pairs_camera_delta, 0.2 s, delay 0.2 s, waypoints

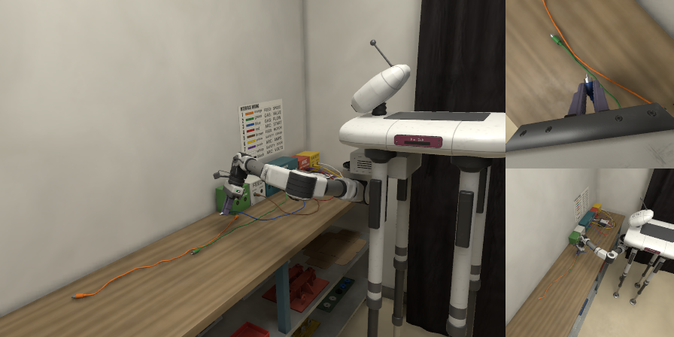R -115 179 1503, -34 94 9, -36 -22 91, 14. Base. Camera 668, -7 -96 -26

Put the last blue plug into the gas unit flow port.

position x=+38 y=-20 z=+67 rotation rx=+1.4 ry=+16.7 rz=+4.1 grip=-13 | base forward=+0 left=+0 turn_left=+0.0
